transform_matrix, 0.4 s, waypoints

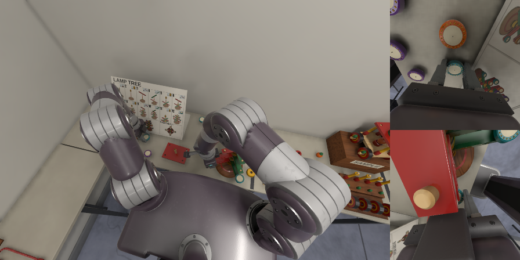R 280 10 108, 9 -18 -98, -89 -45 0, 39. L 363 412 17, 0 -21 -98, 100 2 0, 39. Base. Camera 7 19 863, 49 13 -86, 25 -97 0
right matrix: 0.442 -0.892 0.094 0.280 -0.873 -0.452 -0.185 0.010 0.207 0.000 -0.978 0.108; gripper: 0.039
left matrix: -0.022 1.000 0.000 0.363 0.977 0.022 -0.211 0.412 -0.211 -0.004 -0.977 0.017; gripper: 0.039
base: 0.000 0.000 0.000

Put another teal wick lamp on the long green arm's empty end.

right matrix: 0.442 -0.892 0.094 0.279 -0.873 -0.452 -0.184 0.012 0.207 0.000 -0.978 0.112; gripper: 0.056
left matrix: -0.022 1.000 0.005 0.363 0.976 0.022 -0.216 0.412 -0.216 0.000 -0.976 0.021; gripper: 0.031
